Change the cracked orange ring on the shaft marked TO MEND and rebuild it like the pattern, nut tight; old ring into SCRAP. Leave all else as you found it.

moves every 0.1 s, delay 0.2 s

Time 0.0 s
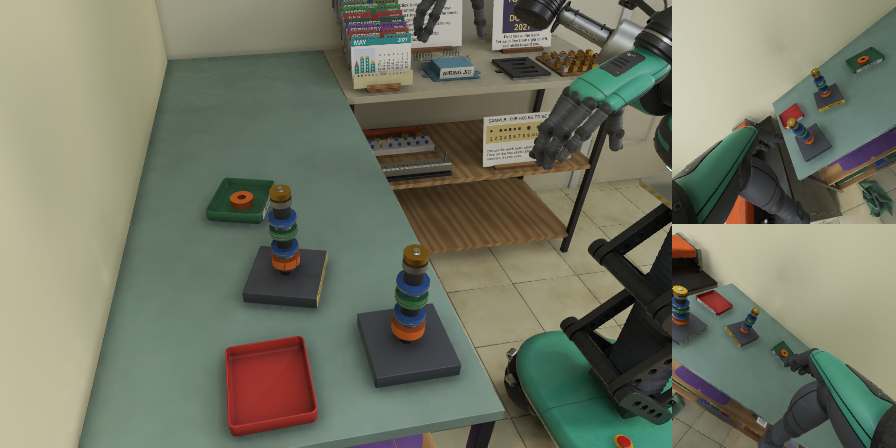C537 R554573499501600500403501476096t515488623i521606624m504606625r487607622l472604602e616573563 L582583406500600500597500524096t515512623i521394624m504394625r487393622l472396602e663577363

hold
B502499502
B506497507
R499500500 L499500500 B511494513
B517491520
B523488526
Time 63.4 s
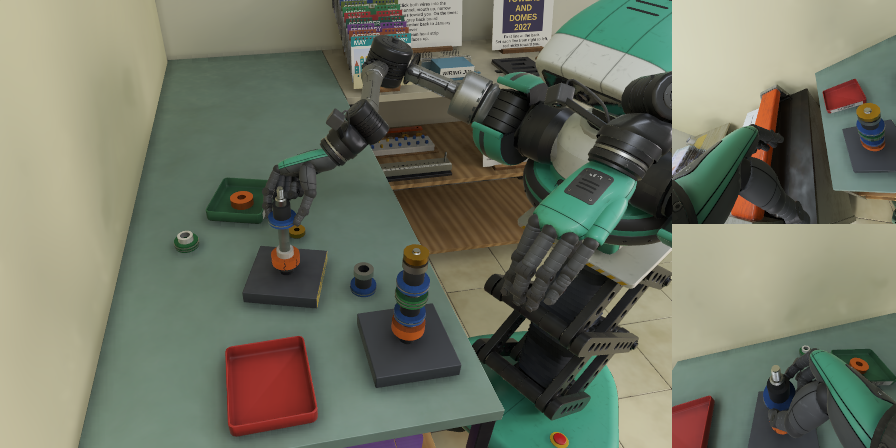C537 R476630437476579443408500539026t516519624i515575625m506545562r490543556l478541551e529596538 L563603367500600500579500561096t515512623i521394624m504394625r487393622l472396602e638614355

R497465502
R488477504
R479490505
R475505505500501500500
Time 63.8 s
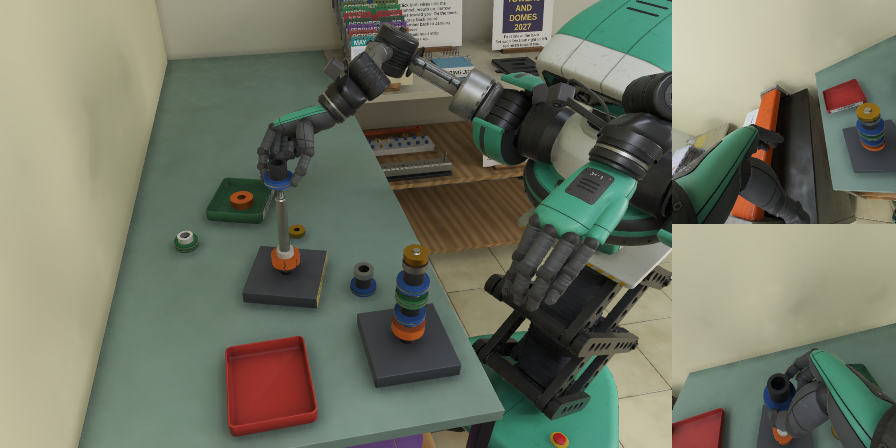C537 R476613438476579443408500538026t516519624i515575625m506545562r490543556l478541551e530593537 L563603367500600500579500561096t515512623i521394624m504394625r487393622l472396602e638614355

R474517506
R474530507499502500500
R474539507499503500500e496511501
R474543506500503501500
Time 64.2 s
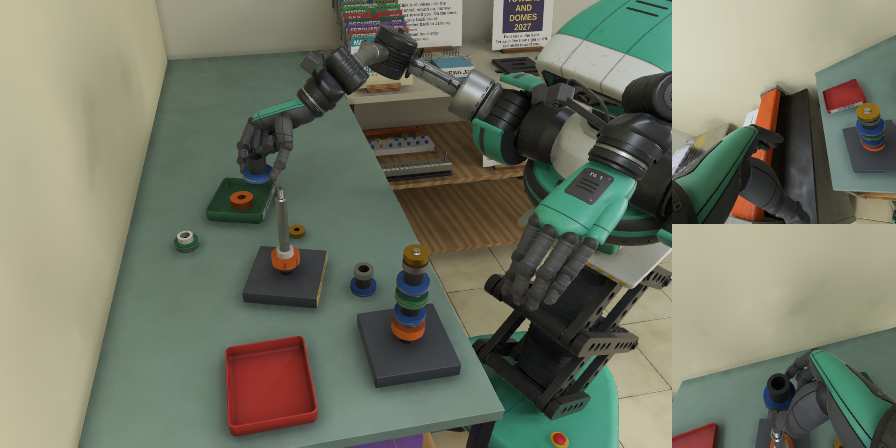C537 R464616440476579443408500539026t516519624i515575625m506545562r490543556l478541551e528596537 L563603367500600500579500561096t515512623i521394624m504394625r487393622l472396602e638614355

R474543506500503501500
R475545506500503500500
R474544507500503500500
R475544507500503500500
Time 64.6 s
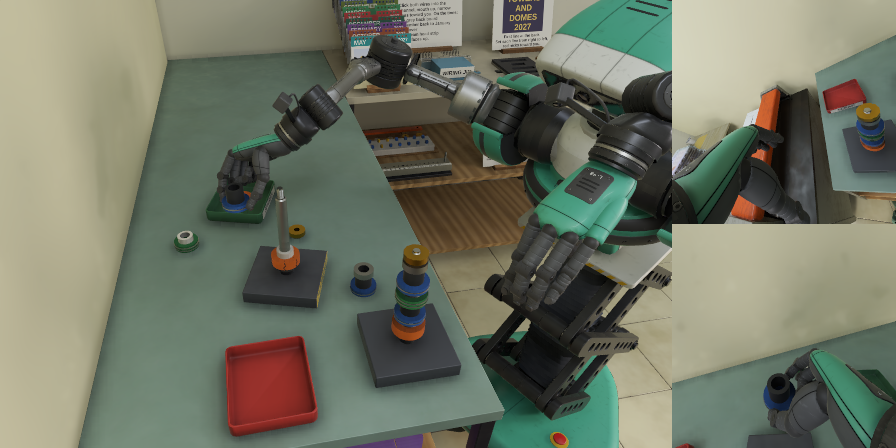C537 R452635443474579444410500543026t516519624i515575625m506545562r490543556l478541551e526601535 L563603367500600500579500561096t515512623i521394624m504394625r487393622l472396602e638614355

R477544506500503500500
R483542503e495510490
R489537502e496508491
R495526501500501501500t500520495
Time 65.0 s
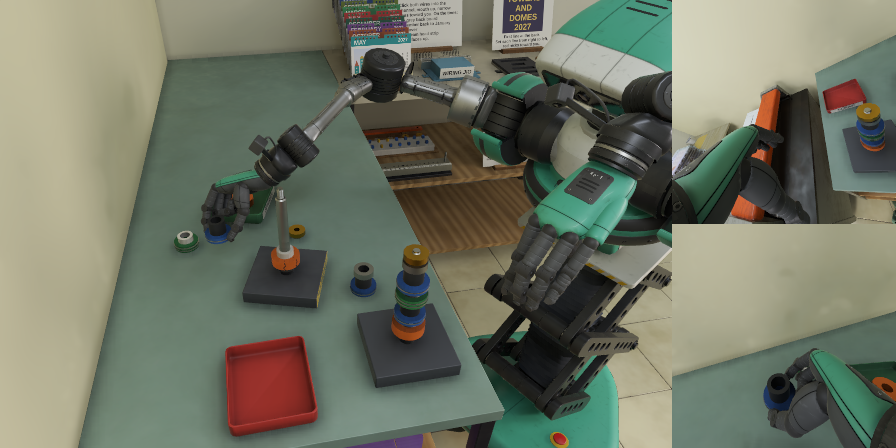C537 R443652445472579445411501546026t516519624i515575625m506545562r490543556l478541551e524606532 L563603367500600500579500561096t515512623i521394624m504394625r487393622l472396602e638614355

R499516501
R501507501
hold
hold
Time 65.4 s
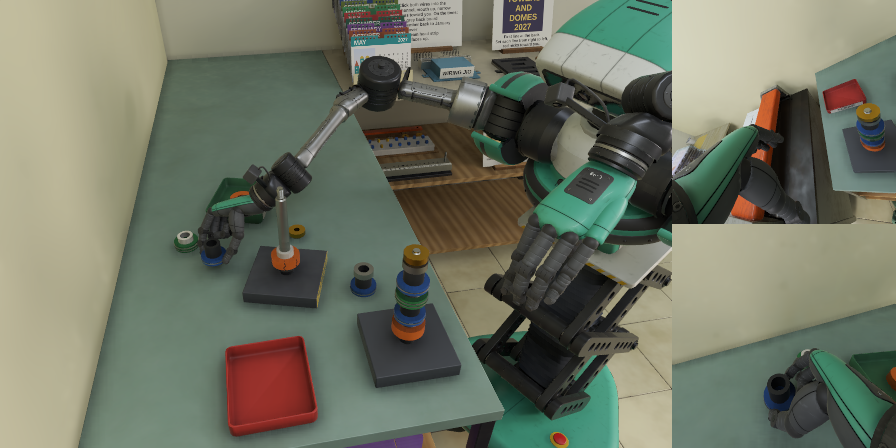C537 R440665445471579446412500547026t514519624i515575625m506545562r490543556l478541551e522609529 L563603367500600500579500561096t515512623i521394624m504394625r487393622l472396602e638614355

R500503500
R500506500
R500509500
R500510499t503520496
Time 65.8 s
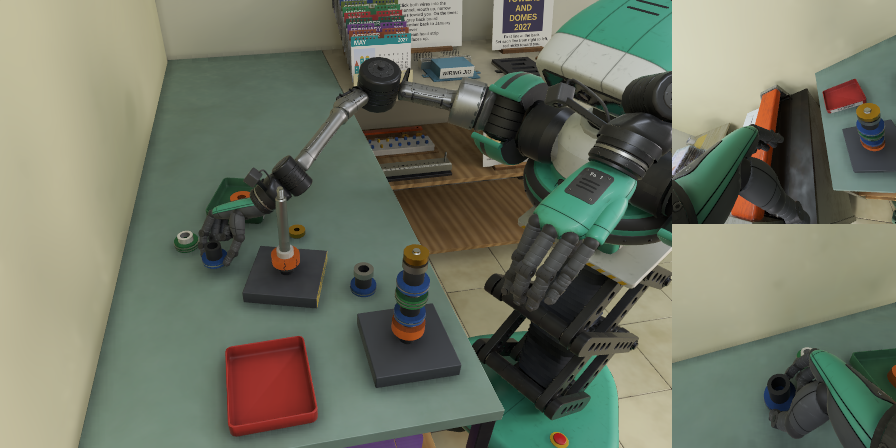C537 R440667445471579446412500547026t514519624i515575625m506545562r490543556l478541551e522610529 L563603367500600500579500561096t515512623i521394624m504394625r487393622l472396602e638614355

R501509499
R501507500t502516497i502484497
Rt500505499i500495499
R500501500t499500500i500501500
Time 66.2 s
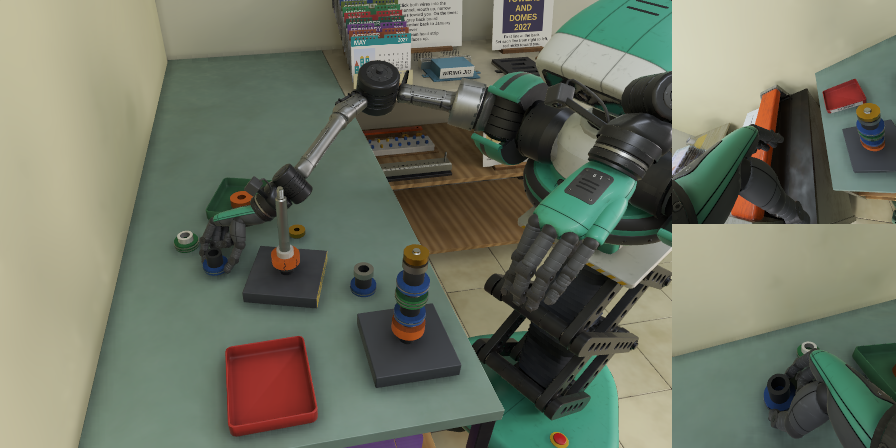C537 R440671445471579446412500547026t515519624i515575625m506545562r490543556l478541551e522611528 L563603367500600500579500561096t515512623i521394624m504394625r487393622l472396602e638614355

Rt499499500i500501500
R500500500
Rt499498500i501500500
R500499500t499496500i500502500
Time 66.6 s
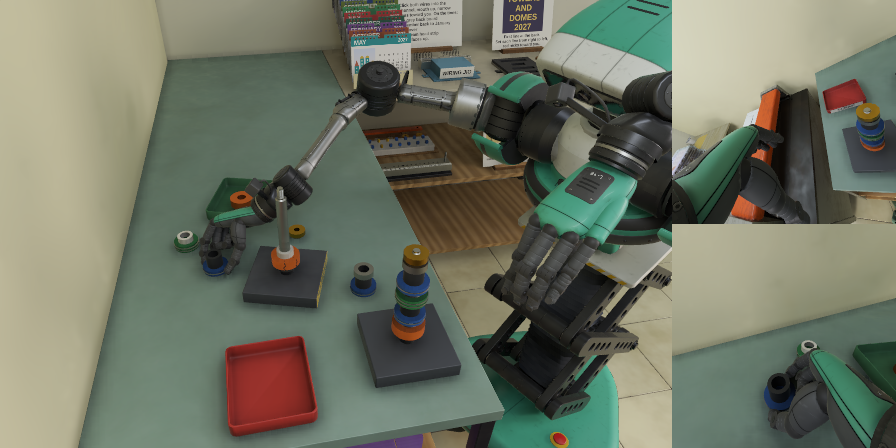C537 R440671445471579445412500547028t515518624i515577625m506545562r490543556l478541551e522611528 L563603367500600500579500561096t515512623i521394624m504394625r487393622l472396602e638614355

Rt499489500i500509500m500499504r500498503l500500502
Rt500486500i500510500m500499506r500497504l500499503
Rt500487500i500507500m500500507r500498506l501498506
Rt500493500i500502500m500500506
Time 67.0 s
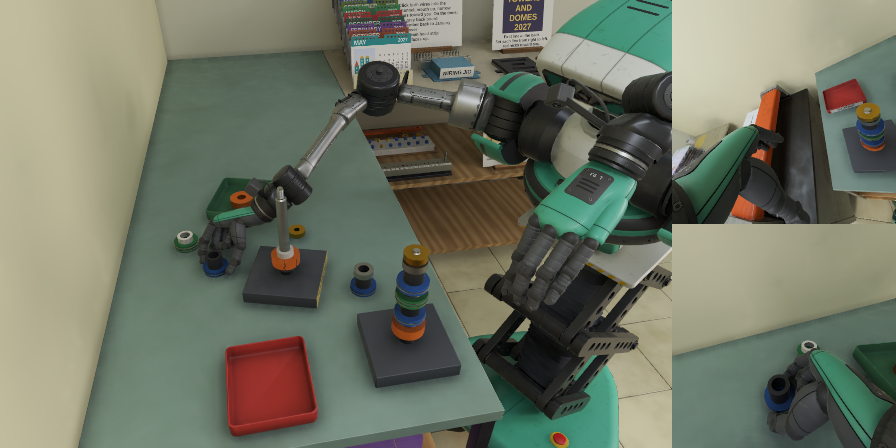C537 R440671445471579446412500547037t514512624i515583626m506544565r490542557l478541552e522611528 L563603367500600500579500561096t515512623i521394624m504394625r487393622l472396602e638614355

Rt500501500m500500505l500500503
Rt500504500m500499504r500500502l500500502
Rr500500502l500500502
Rm500500501r500500502
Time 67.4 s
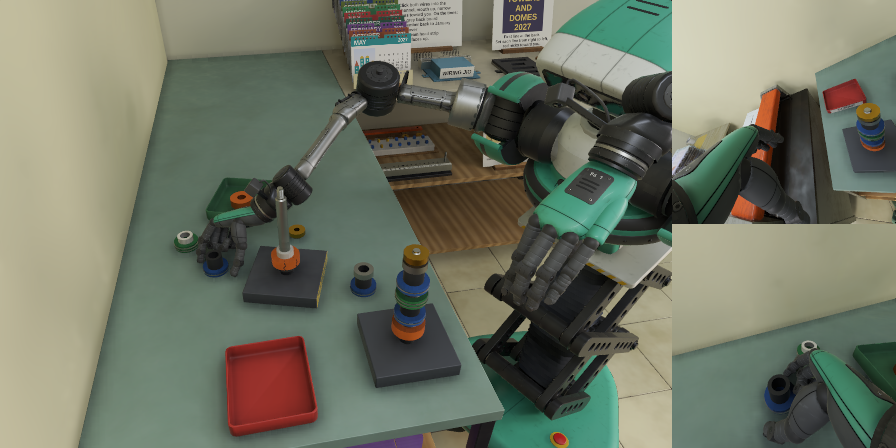C537 R440671445471579446412500547044t515506624i515587626m506543574r490540564l478539558e522611528 L563603367500600500579500561096t515512623i521394624m504394625r487393622l472396602e638614355

Rr500500502
hold
R501498500t500497500i500503500
R502494502
R504489506i500503500
R507480512
R510473516
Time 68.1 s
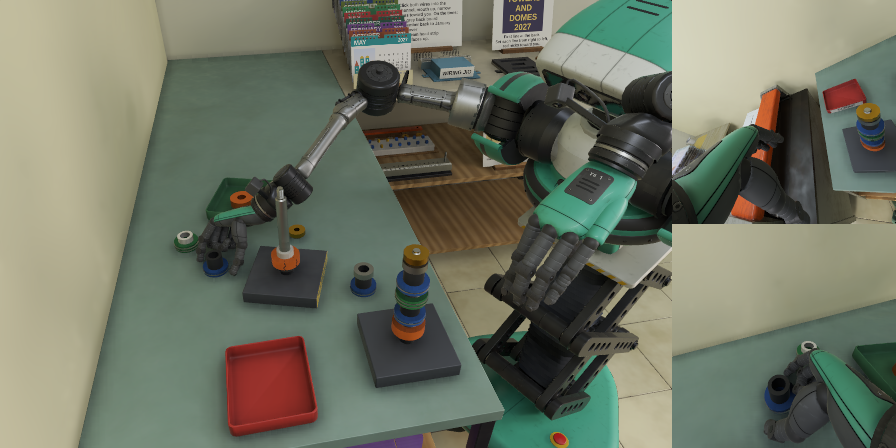C537 R440670446471579446412500547047t514504624i515589626m506543574r490540566l478539559e522611529 L563603367500600500579500561096t515512623i521394624m504394625r487393622l472396602e638614355

R517470516501499499500
R525473512502499499500t501504500i500498500
R535479505504498498500t501506500i500493500
R543485499505497497500i500490500e509494515
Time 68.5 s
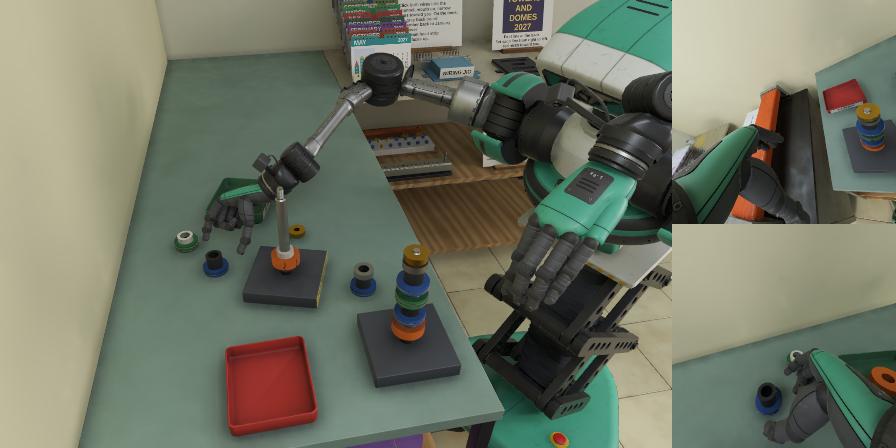C537 R445660452471579446412500547048t514504624i515590626m506543574r490540566l478539559e525609538 L563603367500600500579500561096t515512623i521394624m504394625r487393622l472396602e638614355

R547488497506496497500t500505500i500496500e508493513
R548489496506496497500t500505500i500496500
R544490495506496497500t500506500i500496500
R538492492505497497500t500501500i500498500
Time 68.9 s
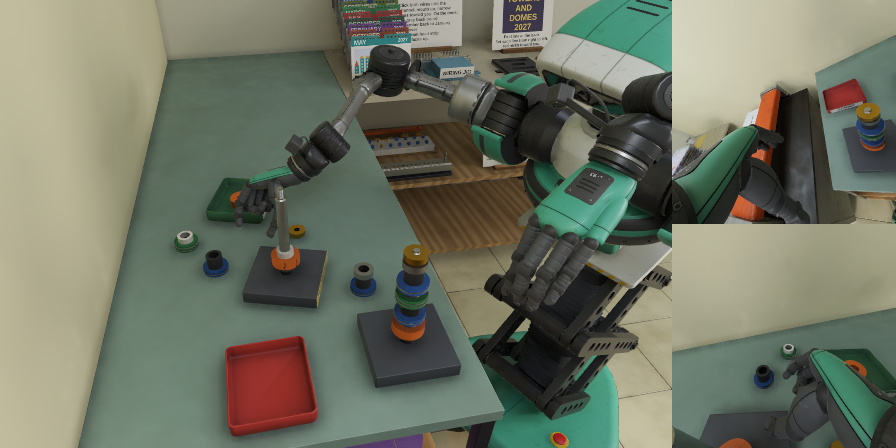C537 R462652453476583450410500543038t515509624i515582626m506543574r490540566l478539559e529607545 L563603367500600500579500561096t515512623i521394624m504394625r487393622l472396602e638614355

R526496485504498497500t500503500i500496499
R513500478503498498500t500499500i500501500
R501504473
R493506472t500499500
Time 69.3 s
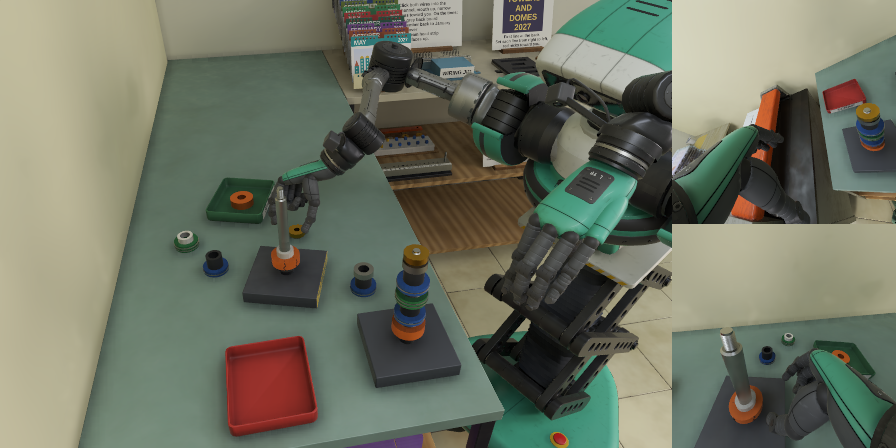C537 R478649449481587455408500540033t515513624i515579625m506543574r490540566l478539559e529604545 L563603367500600500579500561096t515512623i521394624m504394625r487393622l472396602e638614355

R492505478e494492477
R494503486
R498501493
R500500498
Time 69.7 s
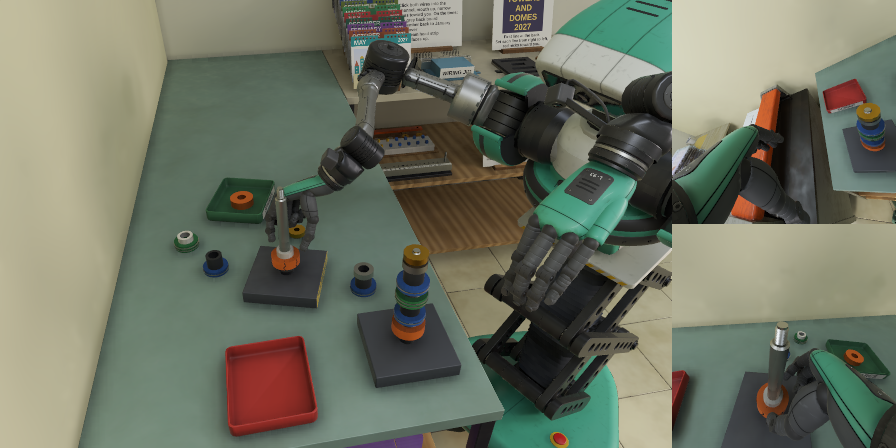C537 R477651439482588457408500539034t515513624i515580626m506543574r490540566l478539559e526601534 L563603367500600500579500561096t515512623i521394624m504394625r487393622l472396602e638614355

hold
hold
R500500501t500503500i500497500
R500501502
Rt500507499i500493499m500500499r500500499
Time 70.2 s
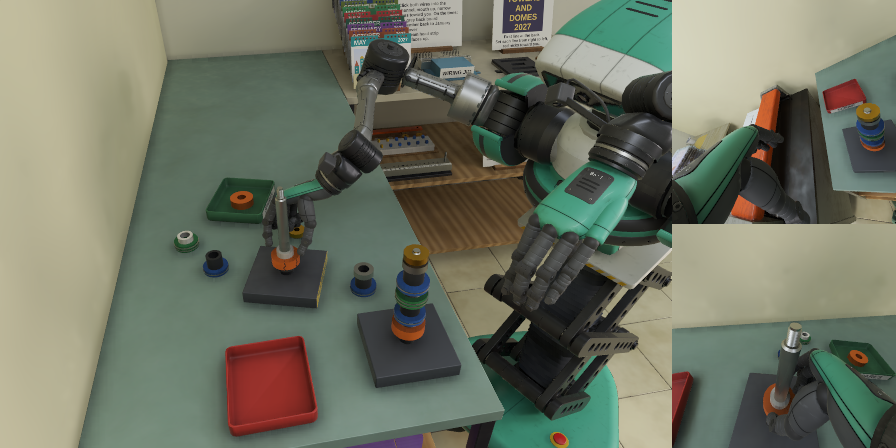C537 R476652437482588456408500539033t515513624i515580626m506543574r490540566l478539559e525600531 L563603367500600500579500561096t515512623i521394624m504394625r487393622l472396602e638614355

R501501501t500504500i500496500m500500501r500500501
R501502500t500504500i500496500m500500501
R500503500t500501500m500500501r500500501
R500502500t500507499i501491498m500500498r500500498l501500499
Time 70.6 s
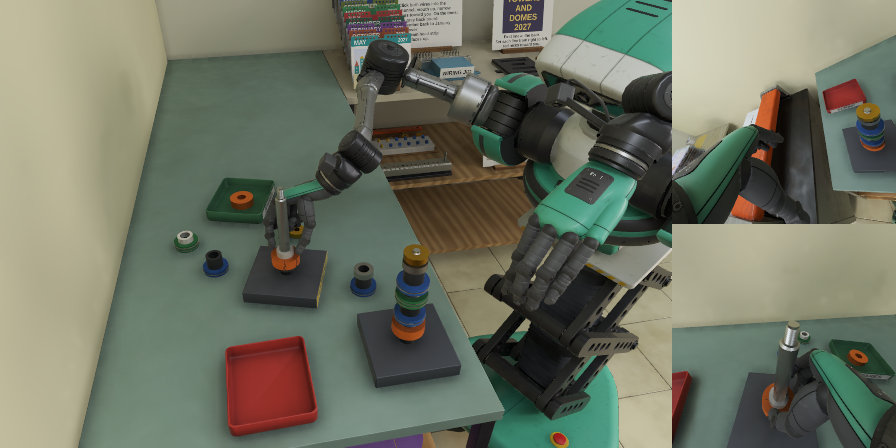C537 R476652437482588456408500539025t515519624i515574625m506543574r490540566l478539559e525600532 L563603367500600500579500561096t515512623i521394624m504394625r487393622l472396602e638614355

Rt500499500i500499500m500501500r500500499l500500501
Rt500504500i500495499m500500499l501500500
Rt499499501i499501501m500500501r500500501l500500501
Rt500503501i500497501
R500500500t500503501i500498501
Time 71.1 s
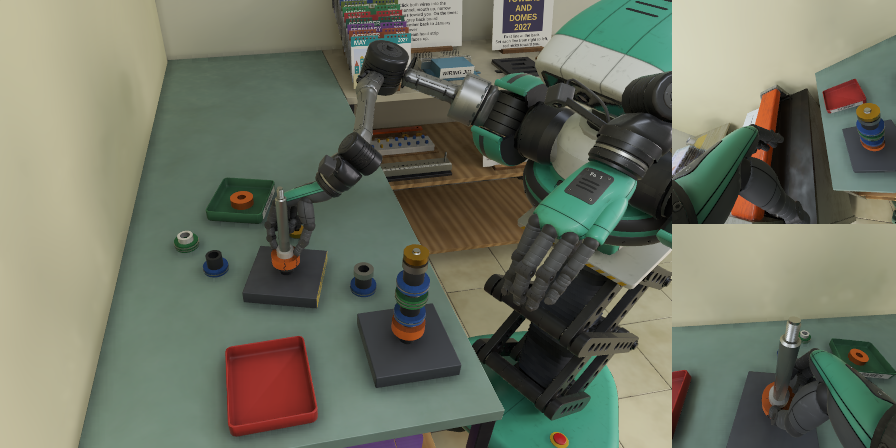C537 R476653437482588456408500539019t515523624i515569625m506544573r490540565l479539559e525601532 L563603367500600500579500561096t515512623i521394624m504394625r487393622l472396602e638614355

Rt500503500i500497500
Rt501509498i501491498m500500499r500500499l500500499
Rt500503499i500499499m500500501r500500501l500499500
Rt500505499i500494499m499500500r500500499
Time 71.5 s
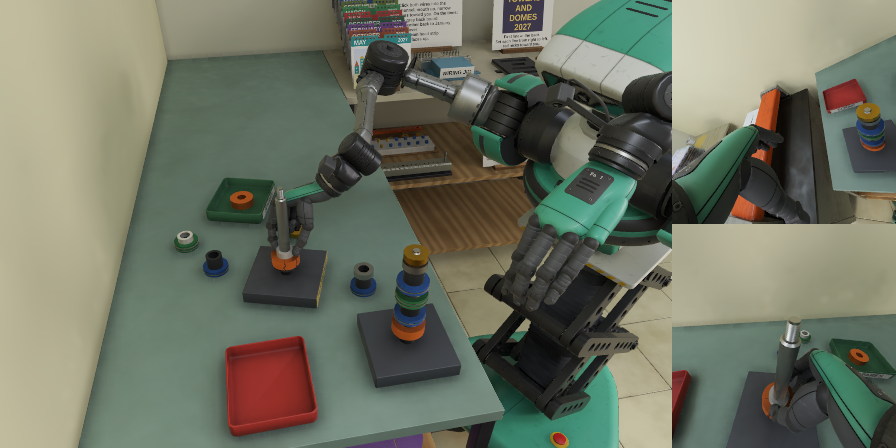C537 R476653437482588456408500539015t515525624i515567626m506543574r490540566l479539559e525601532 L563603367500600500579500561096t515512623i521394624m504394625r487393622l472396602e638614355

Rt500510498i501489497m500500498r500500498l501500498
Rt501515497i502484496m500500497r500500497
Rt501515496m500500497r500500497l501501497
Rm500500497r500500497l501500497
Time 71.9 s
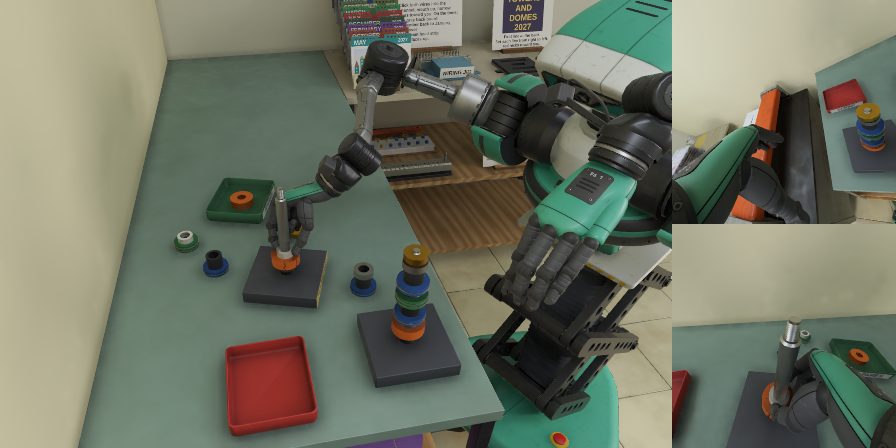C537 R476653437482588456408500539013t515526624i515566625m506543572r490540564l479539558e525601532 L563603367500600500579500561096t515512623i521394624m504394625r487393622l472396602e638614355

Rm500500497r500500497
Rm500500497r500500497l500500498
hold
Rm500500497r500501497l500500498
R500497500
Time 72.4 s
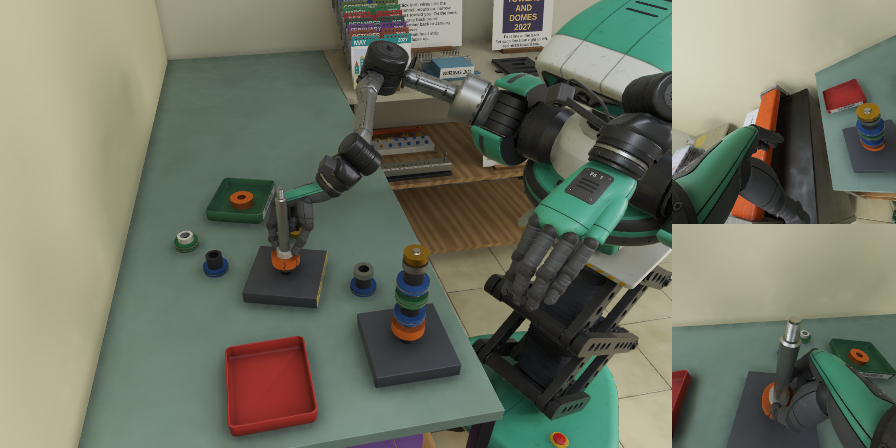C537 R476653437482588456408500539013t515527624i515566625m506544568r490540560l479539554e525601532 L563603367500600500579500561096t515512623i521394624m504394625r487393622l472396602e638614355

R500492500m500500497r500501498l500501498
R501483500
R501474501m500501498r499501499
R500463501
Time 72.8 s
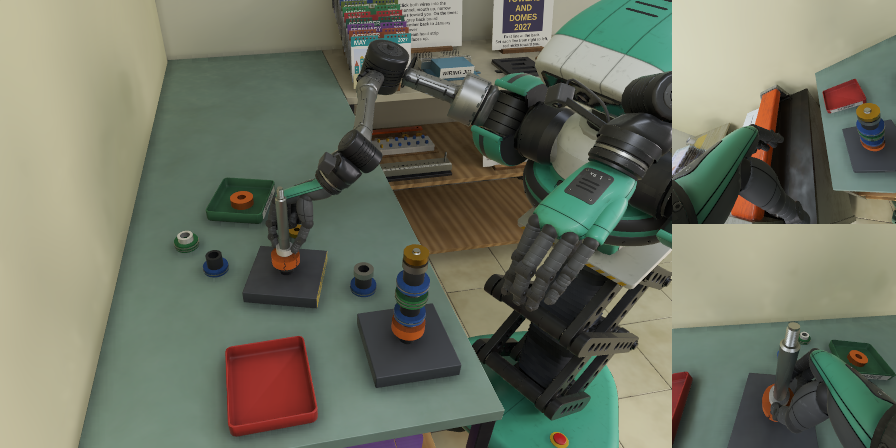C537 R476650437482588456408500539013t515527624i515566625m506544565r490541557l479540552e525600532 L563603367500600500579500561096t515512623i521394624m504394625r487393622l472396602e638614355

R500453501500500499500m500501499r500501499l500501499
R501448500e506483499
R500447500e506482496
R500450501e506483495
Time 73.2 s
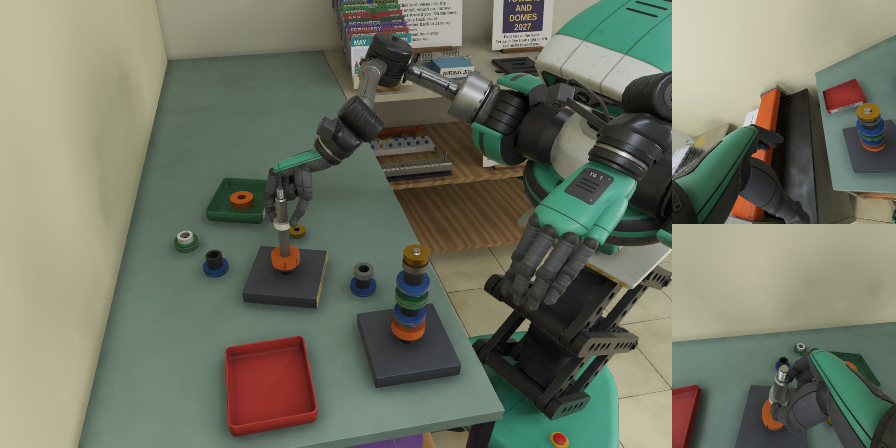C537 R476631437482588456408501538014t515527624i515566625m506545563r490542556l478541551e527594532 L563603367500600500579500561096t515512623i521394624m504394625r487393622l472396602e638614355

R500457502e505486495
R498467505
R494478512
R490492523500502500500
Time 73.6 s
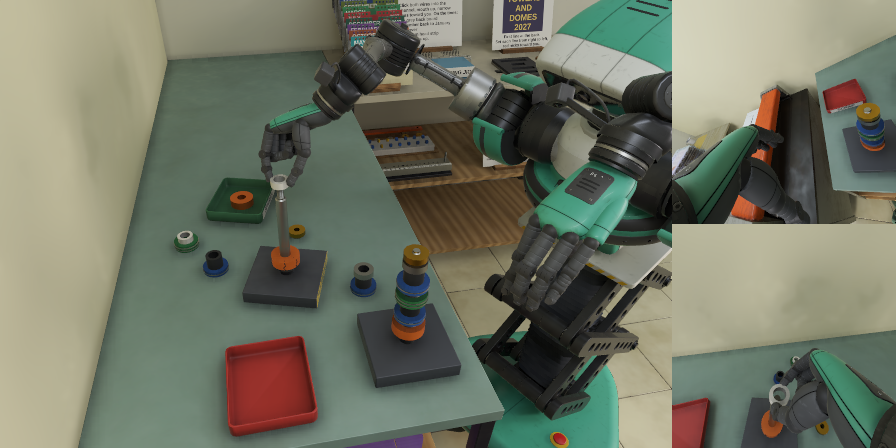C537 R476612438482588456408501538014t515527624i515566625m506545563r490542556l478541551e530588530 L563603367500600500579500561096t515512623i521394624m504394625r487393622l472396602e638614355

R488504532500507500500
R489514536500512501500
R491520535500516500500
R493522533500518500500
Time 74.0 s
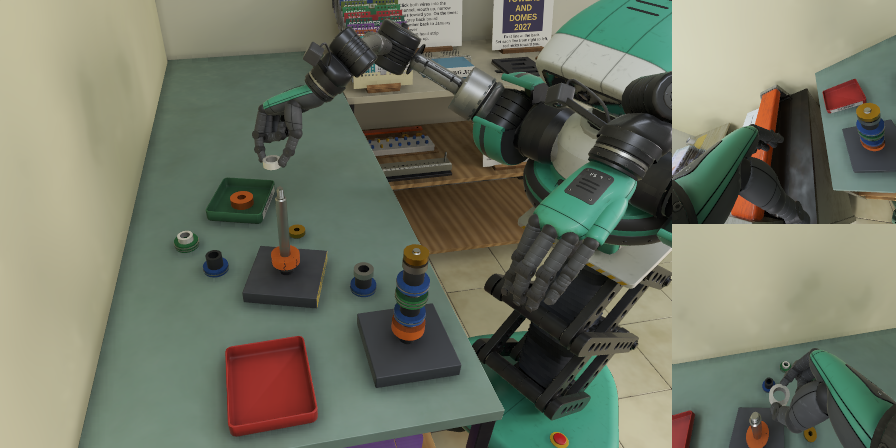C537 R471612448479588458411501545014t515527624i515566625m506545563r490542556l478541551e530590535 L563603367500600500579500561096t515512623i521394624m504394625r487393622l472396602e638614355

R494523532500519500500
R494523532500519500500e502506509
R494523533500519500500
R494522533500519499500
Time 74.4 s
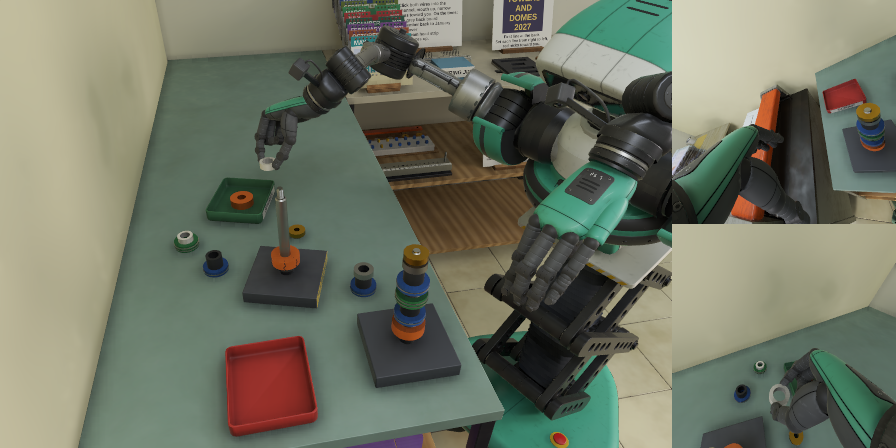C537 R467623465467588466428500570014t515527624i515566625m506545563r490542556l478541551e531596543 L563603367500600500579500561096t515512623i521394624m504394625r487393622l472396602e638614355

R493523533501519499500
R493523532501519500500
R494522532500519500500
R494523533500519499500
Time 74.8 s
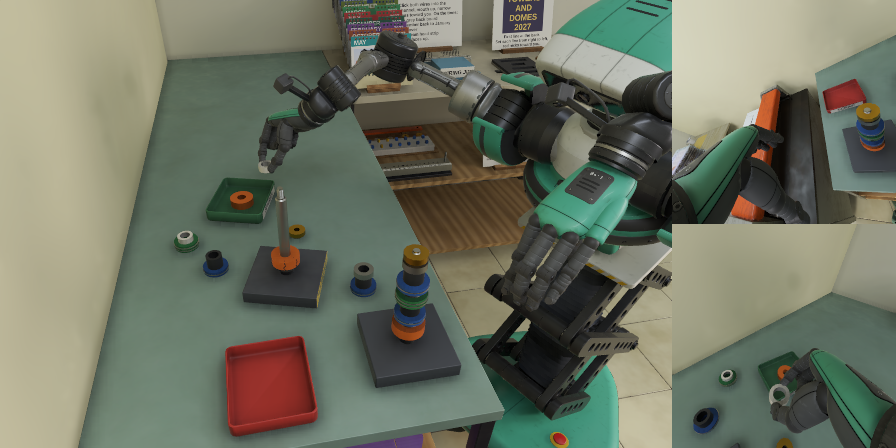C537 R464631478460588475448500585014t515527624i515566625m506545563r490542556l478541551e531599545 L563603367500600500579500561096t515512623i521394624m504394625r487393622l472396602e638614355

R493522533501518500500
R493523532501518500500
R493524532500519500500
R492526528500517500500e499504500
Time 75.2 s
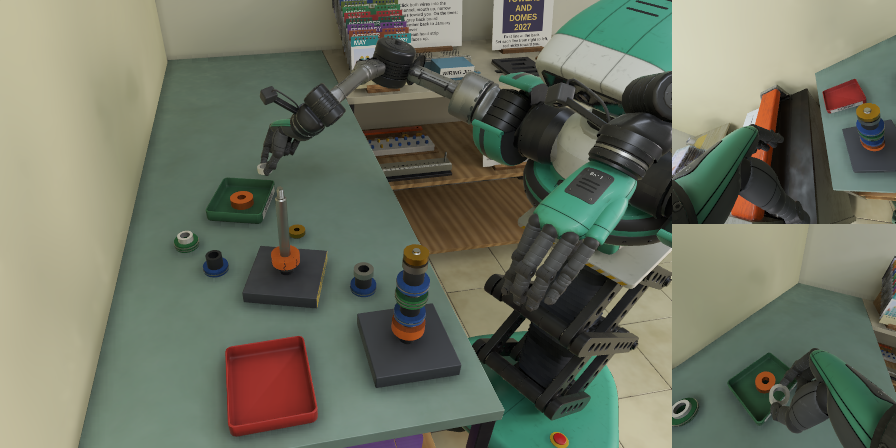C537 R461641493455588487473500596014t515527624i515566625m506545563r490542556l478541551e531603548 L563603367500600500579500561096t515512623i521394624m504394625r487393622l472396602e638614355

R491528521500513500500
R491525513500508500500
R494519506
R496511501
